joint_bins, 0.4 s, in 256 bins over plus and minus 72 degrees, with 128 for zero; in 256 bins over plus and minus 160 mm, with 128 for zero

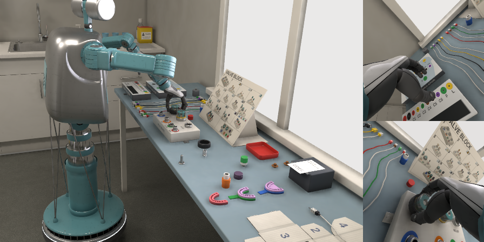R joints 97 37 -112 120 41 -82 112, 482 -156 75, 0 1 -100, 95 -31 -1, 52, tips 15 10 125, 24 76 126, 6 77 125. L joints 46 73 -37 132 52 -78 52, 451 310 165, 0 0 -100, -100 0 0, 54, tips 15 -12 124, 24 -81 125, 6 -81 125. Torso joints 284. Base. Camera -185 -1861 716, 36 86 -36, 93 -37 3

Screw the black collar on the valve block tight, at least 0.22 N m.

121 107 139 102 158 93 182 92 129 128 128 128 128 128 128 128 128 128 128 128 128 128 129 128 143 128 128 128 128 128 128 128 128 128 129 128 128 128
